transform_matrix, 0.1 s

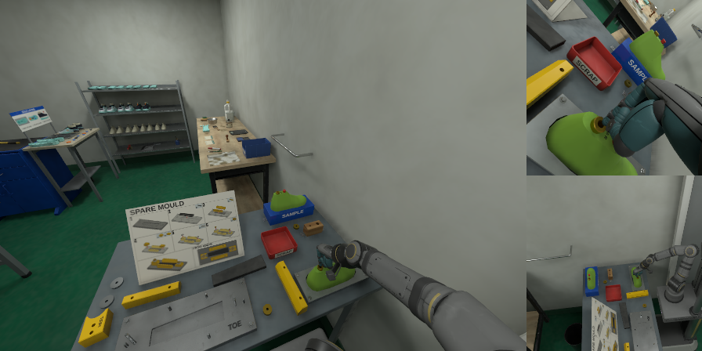R 320 -192 124, 1 0 -100, 100 0 1, 0, tips 18 37 67, 15 40 105, 5 36 63. Base. Camera 23 130 722, 82 -28 -51, -32 -95 0
matrix: -0.004 1.000 0.012 0.320 1.000 0.004 0.000 -0.192 0.000 0.012 -1.000 0.124; gripper: 0.000; thumb: 0.018 0.037 0.067; index: 0.015 0.040 0.105; middle: 0.005 0.036 0.063
base: 0.000 0.000 0.000

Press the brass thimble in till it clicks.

matrix: -0.009 1.000 -0.005 0.315 1.000 0.009 0.001 -0.191 0.001 -0.005 -1.000 0.142; index: 0.014 0.040 0.105
